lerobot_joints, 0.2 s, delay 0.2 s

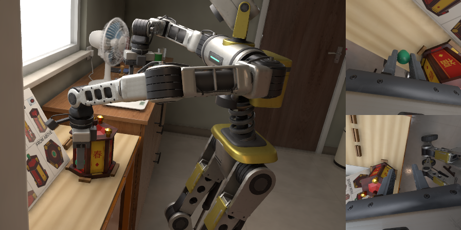R joints 104 68 -94 133 -81 93 150, 318 -241 1023, 0 0 -100, -100 -7 0, 38. L joints 89 13 -113 67 -82 68 -126, 525 75 856, 0 0 -100, 4 -100 0, 26. Torso joints 431. Base. Camera 530 990 1373, -27 -90 -35, -96 24 12
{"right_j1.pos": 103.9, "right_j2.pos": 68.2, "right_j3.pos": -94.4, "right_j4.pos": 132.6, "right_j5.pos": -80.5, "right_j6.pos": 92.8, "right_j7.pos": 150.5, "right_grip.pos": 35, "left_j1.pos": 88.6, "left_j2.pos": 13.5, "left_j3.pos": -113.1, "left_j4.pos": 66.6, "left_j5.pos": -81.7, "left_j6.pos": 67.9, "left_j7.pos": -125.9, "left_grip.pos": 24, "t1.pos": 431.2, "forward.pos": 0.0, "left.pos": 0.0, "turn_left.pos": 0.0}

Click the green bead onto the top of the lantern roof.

{"right_j1.pos": 103.8, "right_j2.pos": 68.3, "right_j3.pos": -94.5, "right_j4.pos": 132.6, "right_j5.pos": -80.8, "right_j6.pos": 92.6, "right_j7.pos": 150.4, "right_grip.pos": 35, "left_j1.pos": 95.1, "left_j2.pos": 7.7, "left_j3.pos": -109.1, "left_j4.pos": 68.7, "left_j5.pos": -78.2, "left_j6.pos": 74.8, "left_j7.pos": -119.2, "left_grip.pos": 1, "t1.pos": 432.5, "forward.pos": 0.1, "left.pos": 0.1, "turn_left.pos": 0.0}
